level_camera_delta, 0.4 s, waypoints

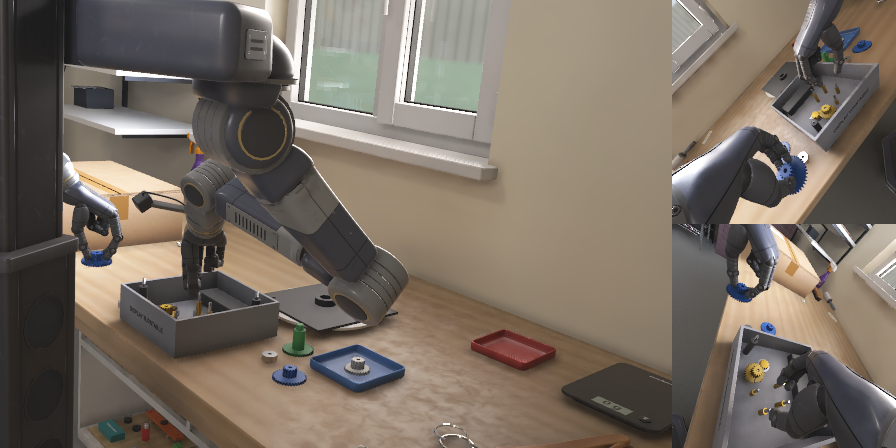R -216 427 1226, 0 100 -1, -20 1 98, 32, tips 15 23 124, 24 71 125, 6 71 125, -10 40 66, -22 39 60. L -419 411 1327, 0 100 0, -92 0 -39, 16, tips 15 -34 124, 23 -68 125, 6 -61 125, -10 -42 56, -22 -42 51. Base. Camera 523, 2 23 97, 100 -9 0

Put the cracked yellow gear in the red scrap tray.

R450539533501498500500t500500500i500501500m500500500r500500500l500500500 L498503501500500501485t499495499i500501500m500505498r500500500l500500500 B500500500
